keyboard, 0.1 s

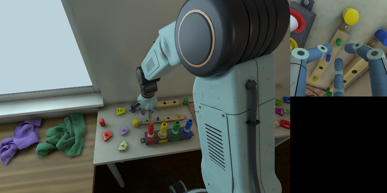R 12 586 412, 0 100 -1, -16 1 99, 27, tips 0 -22 146, 18 11 146, -19 11 146. Base. Camera 661, 0 74 67, 100 0 0

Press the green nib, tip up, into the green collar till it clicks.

> f1
